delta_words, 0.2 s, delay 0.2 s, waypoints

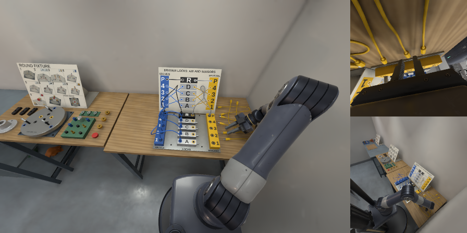R 327 627 399, -69 72 -5, 7 0 -100, 26. Base. Camera 663, 0 78 63, 100 0 0

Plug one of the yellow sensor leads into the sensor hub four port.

R left 5 down 18 near 1 tipaway 0 B500500500
